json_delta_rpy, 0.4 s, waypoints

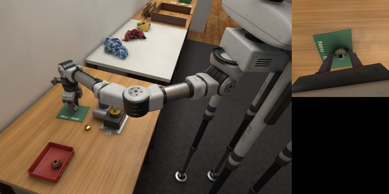R 858 -141 23, 0 -1 -100, -19 -98 1, 49. Base. Camera 661 617 718, -16 -76 -63, -99 12 10

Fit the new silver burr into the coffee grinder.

{"arm": {"position": {"x": 0.0, "y": 0.0, "z": 4.0}, "rotation": {"roll": 0.0, "pitch": 0.1, "yaw": 0.0}, "grip": 0.00}, "base": {"forward": -0.5, "left": -0.1, "turn_left": 0.0}}
